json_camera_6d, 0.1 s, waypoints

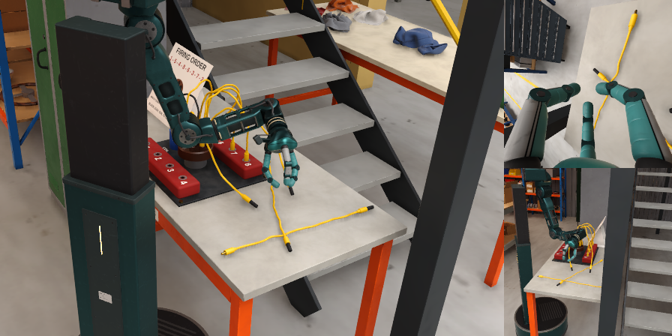R 94 40 1781, 10 98 -15, -22 17 96, 30, tips 0 -23 152, 20 12 152, -20 12 152. Base. Camera 1952, 6 -87 -50
{"arm": {"position": [0.094, 0.040, 1.781], "rotation": [-0.972, 0.062, -0.229, -0.215, 0.171, 0.961], "gripper": 0.030, "thumb": [0.000, -0.023, 0.152], "index": [0.020, 0.012, 0.152], "middle": [-0.020, 0.012, 0.152]}, "base": [0.000, 0.000, 0.000]}

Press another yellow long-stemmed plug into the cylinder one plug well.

{"arm": {"position": [0.094, 0.052, 1.788], "rotation": [-0.970, 0.064, -0.233, -0.219, 0.169, 0.961], "gripper": 0.030, "thumb": [0.000, -0.022, 0.152], "index": [0.020, 0.012, 0.152], "middle": [-0.021, 0.012, 0.152]}, "base": [0.000, 0.000, 0.000]}
